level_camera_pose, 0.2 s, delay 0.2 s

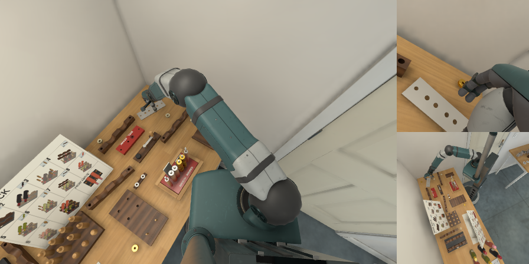R -263 821 576, 0 100 -1, -62 1 78, 70, tips 15 4 125, 23 89 126, 6 89 125. Base. Head 4 64. Camera 929, 0 90 44, 100 0 0
R434705394500600499438501578070t500500500i500500500m500500500 B500500500 E500500

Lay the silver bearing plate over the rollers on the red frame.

R426712403500600500438500578070
